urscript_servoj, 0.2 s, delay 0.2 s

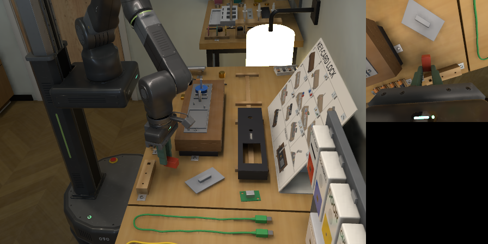R joints 50 56 73 0 51 -34, 386 -483 60, 0 0 -100, -28 -96 0, 21. Torso joints 486. Camera 584 -1263 721, -14 81 -56, 99 12 -8
servoj([0.8646, 0.9732, 1.2747, 0.0049, 0.8910, -0.5890])
rq_move(206)
set_torso([0.486])

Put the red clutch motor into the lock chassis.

servoj([0.7263, 0.7868, 1.4783, 0.0018, 0.8725, -0.5222])
rq_move(216)
